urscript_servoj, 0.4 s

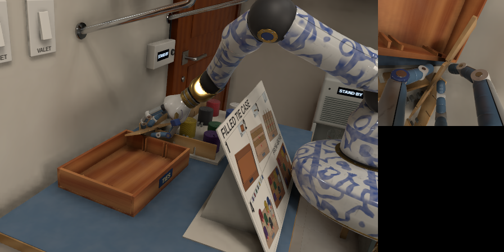R joints -35 63 -53 110 131 49 -94, 667 -9 894, 69 14 -71, 72 -16 67, 32, tips 0 -24 147, 21 12 147, -21 12 147. Torso joints 582. Base. Camera 213 905 1337, 31 -87 -39, -92 -37 10
servoj([-0.6028, 1.0945, -0.9196, 1.9112, 2.2915, 0.8549, -1.6458])
rq_move(198)
set_thumb([0.000, -0.024, 0.147])
set_index([0.021, 0.012, 0.147])
set_middle([-0.021, 0.012, 0.147])
set_torso([0.582])
set_base([0.000, 0.000, 0.0000])

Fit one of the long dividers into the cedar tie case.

servoj([-0.6040, 1.0939, -0.9202, 1.9132, 2.2943, 0.8553, -1.6477])
rq_move(217)
set_thumb([0.000, -0.019, 0.147])
set_index([0.017, 0.009, 0.147])
set_middle([-0.016, 0.009, 0.147])
set_base([0.000, 0.000, -0.0001])
